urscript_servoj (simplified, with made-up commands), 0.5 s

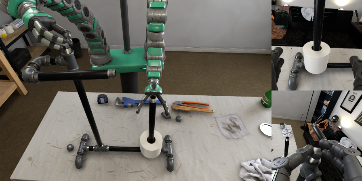R joints 5 11 7 8 49 27 6, 778 -159 672, 61 72 -34, 79 -48 39, 13, tips 0 -15 146, 12 13 147, -12 16 147. L joints -8 7 0 37 -1 -18 89, 696 126 223, 92 -13 -38, -14 -99 0, 126, tips 0 75 146, 12 -74 147, -12 -74 147. Camera 1261 41 925, -72 1 -70, 4 100 -4
right: servoj([0.0936, 0.1884, 0.1289, 0.1414, 0.8568, 0.4646, 0.1013])
right: rq_move(230)
right: set_thumb([0.000, -0.015, 0.146])
right: set_index([0.012, 0.013, 0.147])
right: set_middle([-0.012, 0.016, 0.147])
left: servoj([-0.1312, 0.1169, 0.0058, 0.6406, -0.0093, -0.3187, 1.5593])
left: rq_move(0)
left: set_thumb([0.000, 0.075, 0.146])
left: set_index([0.012, -0.074, 0.147])
left: set_middle([-0.012, -0.074, 0.147])

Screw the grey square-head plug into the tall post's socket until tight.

right: servoj([0.1332, 0.1001, 0.0296, 0.2592, 0.7969, 0.2920, 0.2519])
right: rq_move(255)
right: set_thumb([0.000, 0.007, 0.134])
right: set_index([0.012, -0.005, 0.138])
right: set_middle([-0.012, -0.004, 0.138])
left: set_middle([-0.012, -0.073, 0.147])
